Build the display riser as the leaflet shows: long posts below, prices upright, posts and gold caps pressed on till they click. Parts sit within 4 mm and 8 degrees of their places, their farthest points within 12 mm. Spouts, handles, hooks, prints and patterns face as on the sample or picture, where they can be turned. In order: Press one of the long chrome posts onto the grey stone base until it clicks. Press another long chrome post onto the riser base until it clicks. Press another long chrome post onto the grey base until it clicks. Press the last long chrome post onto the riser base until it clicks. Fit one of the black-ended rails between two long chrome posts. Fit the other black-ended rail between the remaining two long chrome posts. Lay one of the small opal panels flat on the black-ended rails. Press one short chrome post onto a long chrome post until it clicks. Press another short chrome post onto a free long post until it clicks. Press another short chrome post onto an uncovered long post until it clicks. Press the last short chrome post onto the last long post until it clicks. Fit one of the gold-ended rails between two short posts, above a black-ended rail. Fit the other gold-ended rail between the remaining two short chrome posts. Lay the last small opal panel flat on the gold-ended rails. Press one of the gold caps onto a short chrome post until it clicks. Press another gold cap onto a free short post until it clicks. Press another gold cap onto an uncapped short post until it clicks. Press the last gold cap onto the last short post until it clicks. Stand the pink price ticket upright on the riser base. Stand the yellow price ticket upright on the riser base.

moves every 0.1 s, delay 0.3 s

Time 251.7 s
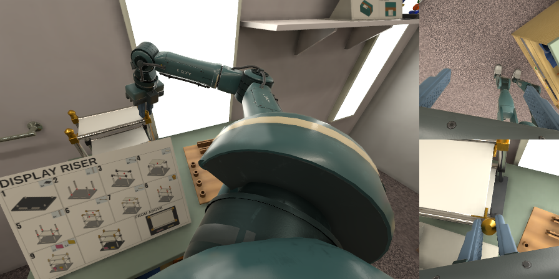C538 R444577386470593523562501578020e533543363 L380572197500600501543500590110e417527133 E436538

R500522500
R500512500
R500503500
R500501501
R500500500499500498514
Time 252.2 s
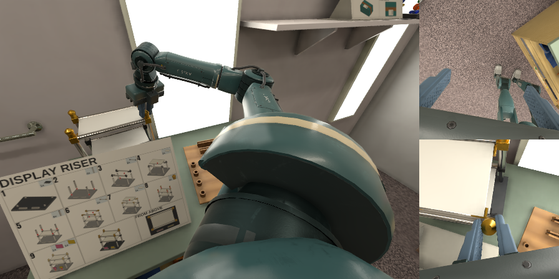C538 R445577386471593522562501578020e533543363 L380572197500600500543500590110e417527132 E436538

R501500499500500499500
hold
hold
hold
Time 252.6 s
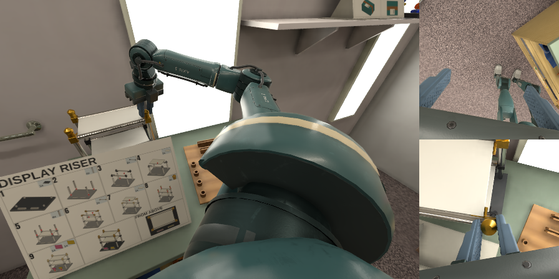C538 R445577385473594520562501578034e532543362 L380572197500600500543500590110e418527132 E436538

hold
R499496500
R501490501
R507485504
R514484508
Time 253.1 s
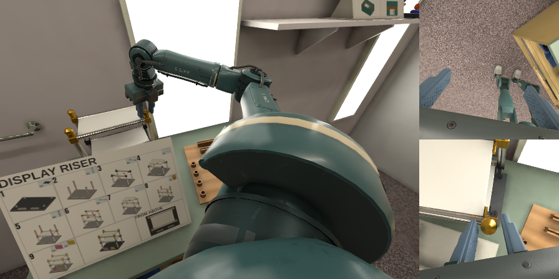C538 R445576385473594521562500579034e532543362 L380572197500600500543500590110e418527132 E436538

R521488514
R526494517
R523498514
R515500509
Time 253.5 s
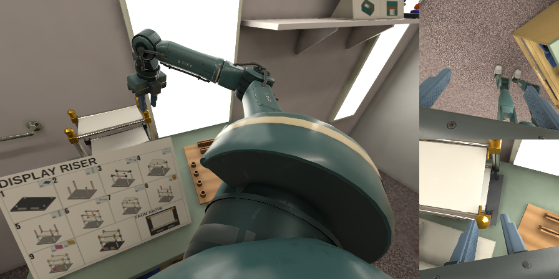C538 R451570389473594521562500579034e535542362 L380572197500600500543500590110e418527132 E436538

R507500504
R502500501
hold
hold
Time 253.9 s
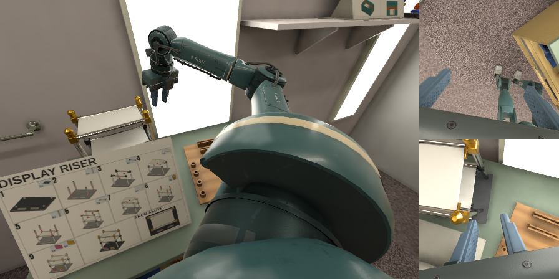C538 R458569393473594520562501579034e541541361 L380572197500600500543500590110e418527132 E436538

B499498498
B495493492
B490486485
B485480477
B481474471
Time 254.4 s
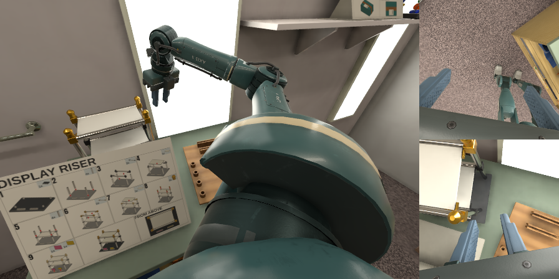C538 R458569393474594521562500579034e540541361 L380572197500600500543500590110e418527131 E436538

B478470466
B477468464
B477468463
B477470465
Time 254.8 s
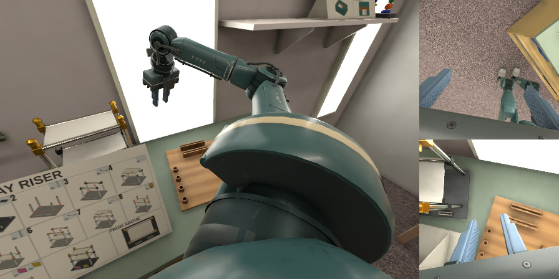C538 R458569393473594521562500579034e541541361 L380572197500600500543500590110e418527132 E436538

B479473468
B483477473
B488483480
B493489488
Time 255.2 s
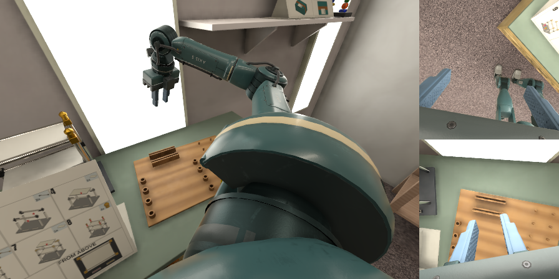C538 R458569393473594520562501579034e541541361 L380572197500600500543500590110e417527132 E436538

hold
hold
B500500500
R500502500 L500502500
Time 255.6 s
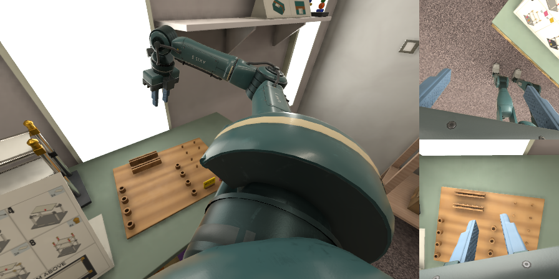C538 R458569393473594520562501579034e541541361 L380572196500600500543500590110e417527132 E436538

R501508501e500508500 L501507501e500508500
R501516500e500517500 L500516500e500516500
R499522500e501521500 L499523499e500521500
R499526500e502521500 L500526500e500522500
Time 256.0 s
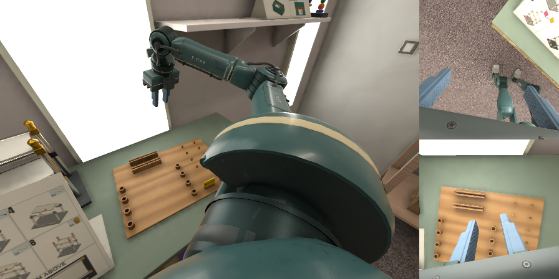C538 R458570393473594520562501579034e541541361 L380572197500600500543500590110e417527132 E436538

R501525500e501522500 L501525501e500523500
R501522500e501522500 L500523500e500523500
R500521500e500522500 L500522500e500522500
R499521500e500522500 L500521500e500522500
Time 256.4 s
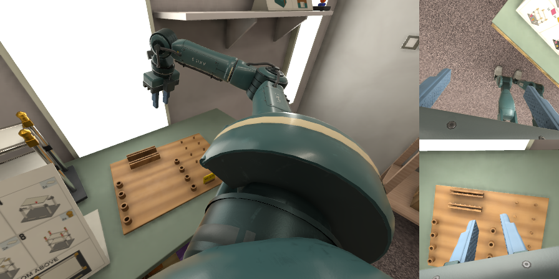C538 R458571393473594520562500579034e542541361 L380574197500600500543500590110e418527132 E436538

R500521500e499522500 L500520500e500522500
R500521500e500522500 L500521500e500522500
R500519500e499522500 L500518500e500520500
R500512500e498518500 L500512500e500516501
